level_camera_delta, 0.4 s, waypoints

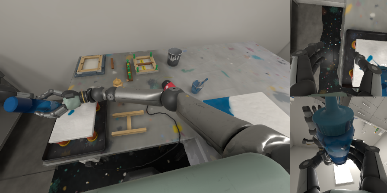R -435 396 270, -90 -14 -42, 33 42 -85, 47, tips 0 -33 144, 23 31 146, 0 31 146, -23 31 146. L -583 441 334, -8 91 40, 98 0 19, 76, tips 0 48 145, 23 -46 147, 0 -46 146, -23 -46 147. Base. Camera 647, 0 78 63, 100 0 0

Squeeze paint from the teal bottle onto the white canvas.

R500500509500500500485t500522494i500487497m500486497r500488497 L500500500500500500501t500500500i500500500m500500500r500500500 B500500500
